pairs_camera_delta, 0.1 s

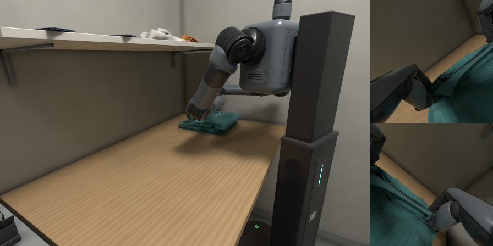R 147 -98 1497, -15 91 39, -86 -32 40, 1, tips 14 36 124, 24 53 125, 6 54 127, -12 44 119. L 46 -37 1330, -14 91 39, 86 31 -41, 3, tips 16 -34 124, 24 -54 126, 6 -54 126, -13 -48 121. Base. Camera 1251, -3 -95 -31

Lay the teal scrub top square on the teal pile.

R: position x=-2 y=+0 z=+2 grip=-1 thumb thumb_x=+7 thumb_y=+39 thumb_z=-19 index index_x=-2 index_y=-20 index_z=-10 middle middle_x=+0 middle_y=-15 middle_z=-8 ring ring_x=+0 ring_y=+1 ring_z=+0 | L: position x=-1 y=+0 z=+0 rotation rx=-0.1 ry=+0.1 rz=+0.0 grip=-3 thumb thumb_x=+6 thumb_y=-38 thumb_z=-18 index index_x=-2 index_y=+25 index_z=-12 middle middle_x=+0 middle_y=+12 middle_z=-7 ring ring_x=+0 ring_y=-2 ring_z=+0 | base forward=+0 left=+0 turn_left=+0.0
